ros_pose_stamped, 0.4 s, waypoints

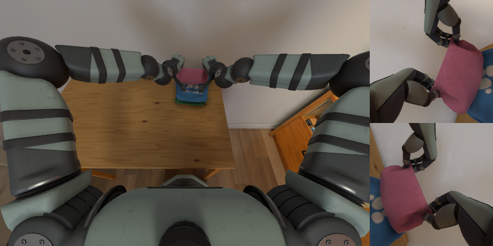R 639 -104 172, 56 -7 -82, 79 35 51, 2, tips 14 34 103, 17 51 105, 3 48 105, -11 43 103. L 649 28 171, 57 2 -82, -74 44 -51, 3, tips 14 -35 102, 18 -50 105, 4 -49 105, -11 -45 103. Base. Head 0 60. Camera 122 0 562, 49 0 -87, 0 -100 0
right_pose: {position: {x: 0.6387, y: -0.1037, z: 0.1723}, orientation: {x: 0.552, y: 0.779, z: 0.142, w: 0.262}}
right_gripper: {position: 0.0024}
right_thumb: {thumb_x: 0.0140, thumb_y: 0.0343, thumb_z: 0.1026}
right_index: {index_x: 0.0170, index_y: 0.0507, index_z: 0.1054}
right_middle: {middle_x: 0.0034, middle_y: 0.0480, middle_z: 0.1052}
right_ring: {ring_x: -0.0108, ring_y: 0.0434, ring_z: 0.1025}
left_pose: {position: {x: 0.6494, y: 0.0279, z: 0.1711}, orientation: {x: -0.509, y: 0.808, z: -0.152, w: 0.257}}
left_gripper: {position: 0.0026}
left_thumb: {thumb_x: 0.0143, thumb_y: -0.0347, thumb_z: 0.1023}
left_index: {index_x: 0.0185, index_y: -0.0504, index_z: 0.1054}
left_middle: {middle_x: 0.0038, middle_y: -0.0494, middle_z: 0.1049}
left_ring: {ring_x: -0.0106, ring_y: -0.0447, ring_z: 0.1027}
base: {forward: 0.0000, left: 0.0000, turn_left: 0.000}
head: {pan: 0.001, tilt: 1.049}

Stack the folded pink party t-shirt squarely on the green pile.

right_pose: {position: {x: 0.5949, y: -0.1027, z: 0.1220}, orientation: {x: 0.560, y: 0.790, z: 0.116, w: 0.221}}
right_gripper: {position: 0.0005}
right_thumb: {thumb_x: 0.0150, thumb_y: 0.0487, thumb_z: 0.0966}
right_index: {index_x: 0.0166, index_y: 0.0378, index_z: 0.1005}
right_middle: {middle_x: 0.0037, middle_y: 0.0426, middle_z: 0.1028}
right_ring: {ring_x: -0.0109, ring_y: 0.0433, ring_z: 0.1025}
left_pose: {position: {x: 0.6054, y: 0.0280, z: 0.1203}, orientation: {x: -0.515, y: 0.820, z: -0.125, w: 0.216}}
left_gripper: {position: 0.0000}
left_thumb: {thumb_x: 0.0148, thumb_y: -0.0472, thumb_z: 0.0971}
left_index: {index_x: 0.0173, index_y: -0.0384, index_z: 0.1009}
left_middle: {middle_x: 0.0034, middle_y: -0.0450, middle_z: 0.1027}
left_ring: {ring_x: -0.0104, ring_y: -0.0444, ring_z: 0.1024}
